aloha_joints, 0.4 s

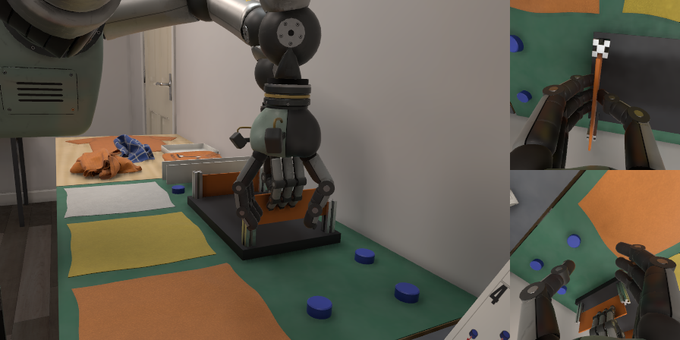R joints 145 76 -140 142 -83 10 6, 334 -350 145, 1 0 -100, -82 58 -1, 59, tips 0 -39 145, 23 38 147, 0 38 147, -23 38 147. L joints 107 -11 -108 89 -61 14 103, 432 -176 104, 2 -14 -99, 0 99 -14, 0, tips 0 9 144, 23 -6 146, 0 -6 146, -23 -7 146. Torso joints 655. Base. Camera 66 -795 330, 44 87 -23, 90 -44 4
[1.862, -0.189, -1.885, 1.555, -1.067, 0.247, 1.791, 0.00, 0.000, 0.009, 0.144, 0.023, -0.006, 0.146, 0.000, -0.006, 0.146, -0.023, -0.007, 0.146, 2.533, 1.329, -2.438, 2.481, -1.457, 0.168, 0.113, 0.47, 0.000, -0.039, 0.145, 0.023, 0.038, 0.147, 0.000, 0.038, 0.147, -0.023, 0.038, 0.147, 0.655, 0.000, 0.000, 0.000]

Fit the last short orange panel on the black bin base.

[1.818, -0.197, -1.916, 1.543, -1.046, 0.208, 1.781, 0.00, 0.000, -0.017, 0.128, 0.023, 0.011, 0.137, 0.000, 0.012, 0.137, -0.023, 0.012, 0.137, 2.533, 1.328, -2.438, 2.482, -1.456, 0.168, 0.114, 0.47, 0.000, -0.039, 0.145, 0.023, 0.038, 0.147, 0.000, 0.037, 0.147, -0.023, 0.038, 0.147, 0.655, 0.000, 0.000, 0.000]
